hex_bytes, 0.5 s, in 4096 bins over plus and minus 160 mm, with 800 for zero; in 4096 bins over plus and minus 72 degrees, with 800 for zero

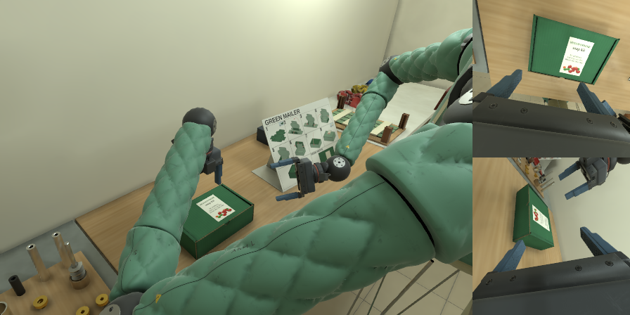R 148 609 829, -97 18 -15, -21 -95 22, 110. L -88 557 723, 0 100 1, 72 0 70, 110. Base. Camera 770, 1 53 85, 100 -2 0

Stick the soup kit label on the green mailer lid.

80080080080080080000081D767750800800800000800800800
